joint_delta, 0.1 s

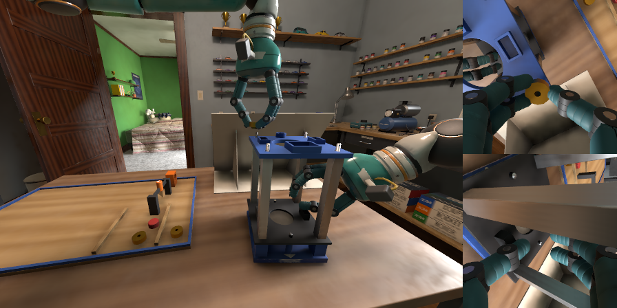R joints 64 45 -57 82 -67 49 119, 523 -15 97, 3 81 -59, 2 59 81, 21, tips 0 -19 145, 12 19 146, -12 19 146. L joints 102 43 -69 77 -83 97 135, 535 97 256, -1 0 -100, 19 98 0, 14, tips 0 16 144, 12 -15 146, -12 -15 146. Torso joints 471. Base. Head 19 17. Camera 196 31 287, 90 32 -30, 33 -94 0

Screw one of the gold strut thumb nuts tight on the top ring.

R500500500499500500499506t500494502i500500500m500500500 L502494499494495496505486t500471484i500523489m500524489 B500500500
